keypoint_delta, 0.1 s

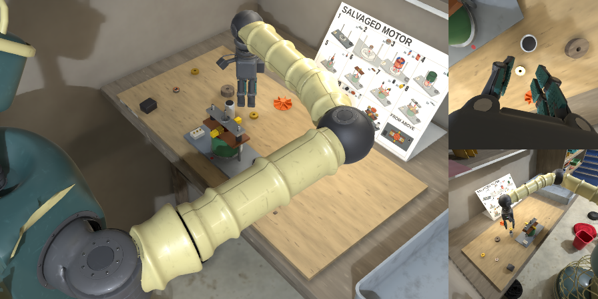R 37 973 1219, 0 100 0, 12 0 99, 44. Base. Camera 1068, -2 70 71, 100 3 0

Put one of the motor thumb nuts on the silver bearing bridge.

R499512500501501501501500501 B500500500
